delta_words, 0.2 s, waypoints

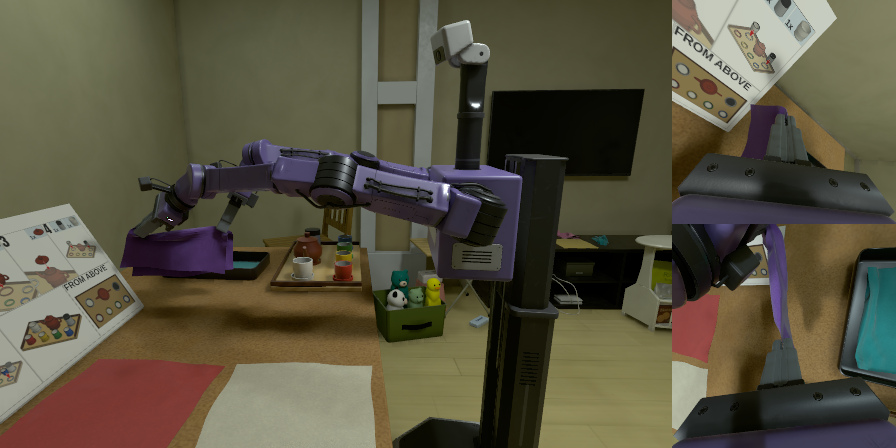R -295 222 955, -45 85 -26, -23 17 96, 2. L -480 217 904, -80 58 14, -21 -50 84, 2. Base. Camera 410, 0 22 98, 100 1 0

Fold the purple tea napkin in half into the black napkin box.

R right 1 up 1 open 1 L up 1 tipaway 0 open 1 B500500434
